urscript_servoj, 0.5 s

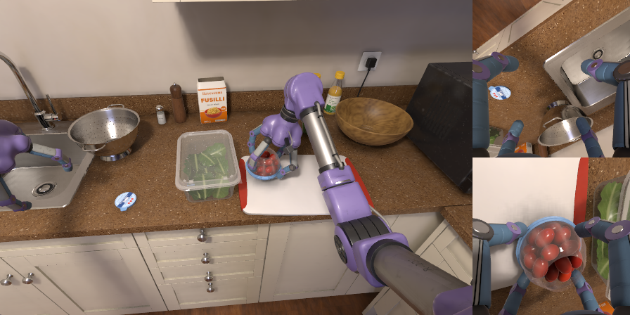R joints 38 18 82 97 -151 43, 672 -326 64, 10 27 -96, 89 40 21, 107, tips 0 -64 178, 62 0 178, 0 62 178, -65 1 178. L joints 43 10 95 122 159 22, 701 325 179, 36 0 -93, 0 100 0, 145, tips 0 75 179, 80 1 179, 0 -90 179, -80 0 179. Camera 100 -27 625, 72 -24 -65, -32 -95 0
servoj([0.6694, 0.3100, 1.4279, 1.6929, -2.6431, 0.7550]) # right
rq_move(116) # right
set_thumb([0.000, -0.064, 0.178]) # right
set_index([0.062, 0.000, 0.178]) # right
set_middle([0.000, 0.062, 0.178]) # right
set_ring([-0.065, 0.001, 0.178]) # right
servoj([0.7460, 0.1828, 1.6582, 2.1226, 2.7695, 0.3782]) # left
rq_move(66) # left
set_thumb([0.000, 0.075, 0.179]) # left
set_index([0.080, 0.001, 0.179]) # left
set_middle([0.000, -0.090, 0.179]) # left
set_ring([-0.080, 0.000, 0.179]) # left

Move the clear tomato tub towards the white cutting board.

servoj([0.6511, 0.3074, 1.4175, 1.6336, -2.5783, 0.6898]) # right
rq_move(135) # right
set_thumb([0.000, -0.043, 0.174]) # right
set_index([0.032, 0.002, 0.170]) # right
set_middle([0.000, 0.032, 0.170]) # right
set_ring([-0.034, 0.004, 0.170]) # right
set_index([0.080, 0.000, 0.179]) # left
set_ring([-0.081, 0.000, 0.179]) # left
